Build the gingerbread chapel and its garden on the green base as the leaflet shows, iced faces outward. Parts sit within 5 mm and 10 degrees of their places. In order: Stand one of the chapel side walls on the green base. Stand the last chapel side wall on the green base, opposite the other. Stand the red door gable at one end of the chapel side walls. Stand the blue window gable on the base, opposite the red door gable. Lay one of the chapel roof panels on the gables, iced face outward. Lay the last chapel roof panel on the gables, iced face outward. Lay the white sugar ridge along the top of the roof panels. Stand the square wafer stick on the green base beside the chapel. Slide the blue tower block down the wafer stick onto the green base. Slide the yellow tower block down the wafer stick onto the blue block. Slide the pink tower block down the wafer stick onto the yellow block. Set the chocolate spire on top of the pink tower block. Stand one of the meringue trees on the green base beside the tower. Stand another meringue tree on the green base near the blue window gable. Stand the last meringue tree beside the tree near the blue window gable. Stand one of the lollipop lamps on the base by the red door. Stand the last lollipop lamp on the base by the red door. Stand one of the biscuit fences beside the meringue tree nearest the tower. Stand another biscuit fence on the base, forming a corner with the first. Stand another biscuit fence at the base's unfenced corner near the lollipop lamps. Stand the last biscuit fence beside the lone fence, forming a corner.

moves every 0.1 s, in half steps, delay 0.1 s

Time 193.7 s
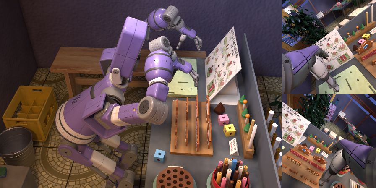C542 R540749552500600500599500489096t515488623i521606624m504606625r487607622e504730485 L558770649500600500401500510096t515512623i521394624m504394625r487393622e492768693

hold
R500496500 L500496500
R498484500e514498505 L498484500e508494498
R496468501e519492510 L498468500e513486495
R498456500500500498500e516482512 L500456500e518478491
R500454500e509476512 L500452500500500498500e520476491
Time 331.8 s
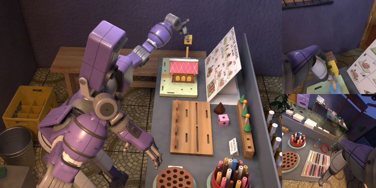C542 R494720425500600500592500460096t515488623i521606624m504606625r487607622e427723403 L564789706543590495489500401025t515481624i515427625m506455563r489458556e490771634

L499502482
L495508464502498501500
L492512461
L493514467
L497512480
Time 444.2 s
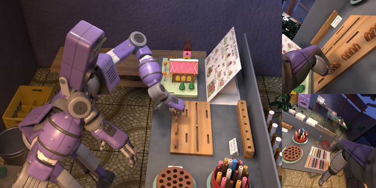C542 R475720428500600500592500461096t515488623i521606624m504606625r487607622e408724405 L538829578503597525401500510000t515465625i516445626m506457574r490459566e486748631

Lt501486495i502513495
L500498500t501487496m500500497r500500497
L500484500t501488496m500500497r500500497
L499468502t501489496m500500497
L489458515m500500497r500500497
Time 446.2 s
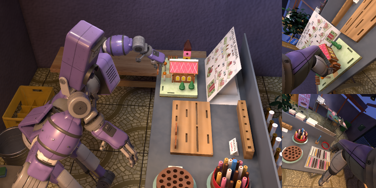C542 R475720428500600500592500461096t515488623i521606624m504606625r487607622e408723405 L517805655503595532401500511000t515464624i516446626m506456564r490457555e418764641

L519530621
L526536615504500499500
L532546609
L536552600
L532550574
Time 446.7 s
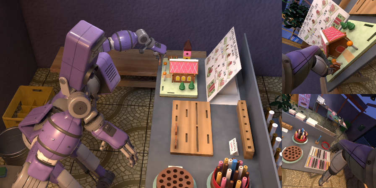C542 R475720428500600500592500461096t515488623i521606624m504606625r487607622e408723405 L522814687504594534401500511000t515464624i516446626m506456564r490457555e430765644

L525542547
L516526523
hold
hold
hold
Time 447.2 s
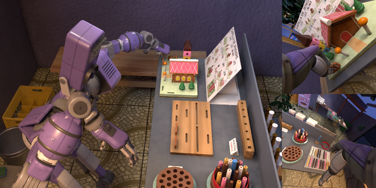C542 R475720428500600500592500461096t515488623i521606624m504606625r487607622e408723405 L527823699504594535401500511000t515464624i516446626m506456564r490457555e443768643

hold
hold
L502502500500498498500
L506502499499496496500
L508504498499496494500
L508506498499496494500e500496502
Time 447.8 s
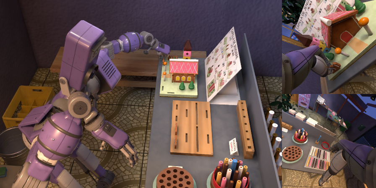C542 R475720428500600500592500461096t515488623i521606624m504606625r487607622e408723405 L528823699505594535400501510000t515464624i516446626m506456564r490457555e443768643

L506506499e500498500
L503508497e499506496
L500510500498500499500e504506499
L500508502494500500500
L501508504492500500500
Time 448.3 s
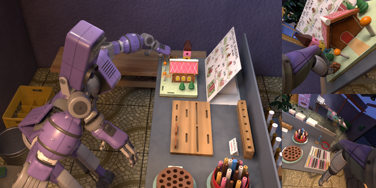C542 R475720428500600500592500461096t515488623i521606624m504606625r487607622e408724405 L529825698507594533400505508000t515464624i516446626m506456564r490457555e444769643

L501508506490500501500
L499508504490500502500
L501508504492500502500
L501508504494500501500
L500504502
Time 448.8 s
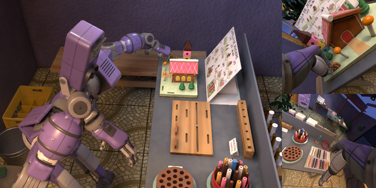C542 R475720428500600500592500461096t515488623i521606624m504606625r487607622e408724405 L529827699506596526400504507000t515464624i516446626m506456564r490457555e449770643

hold
hold
L500500500t502491498i502509497
L500498500t501497499i501503499
Lt500501500i500499500
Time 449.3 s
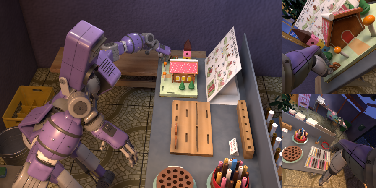C542 R475720428500600500592500461096t515488623i521606624m504606625r487607622e408724405 L529828699506597525400504507000t515464624i516446626m506456564r490457555e450770642

Lt500501500
Lt500502500i499498500
Lt500502500i499498500
Lt500506500i499493500m500500502r500501502
Lt500509500i499488500m500501505r500501505
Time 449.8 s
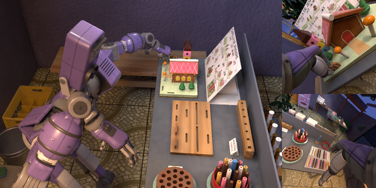C542 R475720428500600500592500461096t515488623i521606624m504606625r487607622e408724405 L529828699506597525400504507003t515467624i516444626m506456564r490457555e450770642

Lt500507500m500501504r500501506
Lt500502500m500502505r500501505
Li500498499m500502504r500501505
L500496500t500499500r500501504
L499480496m500500502
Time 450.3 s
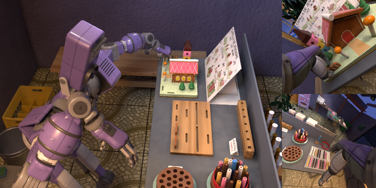C542 R475720428500600500592500461096t515488623i521606624m504606625r487607622e408724405 L529828699506597525400504507013t515474624i515433625m506458571r490459564e450770642

L498460490m500499502r500500502
L496442483
L497430474
L501416454m500499501
L502412435m500499501
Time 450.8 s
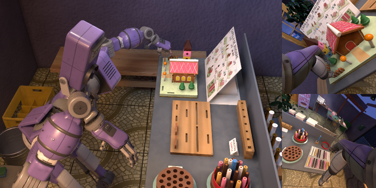C542 R475720428500600500592500461096t515488623i521606624m504606625r487607622e408724405 L529813695506597525400504507014t515474624i515432625m506457573r490459566e443765644

L504416412498500500500m500499501e458474505
L505432400496500501500e461476502
L506450389494500501500e473484501
L507464384490502502500e484488500
L506476381490502502500
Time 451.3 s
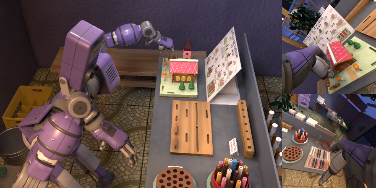C542 R475720428500600500592500461096t515488623i521606624m504606625r487607622e408723405 L530795669505597523400504507014t515474624i515432625m506457574r490459566e433759645

L507486376490502502500
L507496376488502503500
L507502376488502503500
L508508378488502503500
L507514376488502503500e532492502
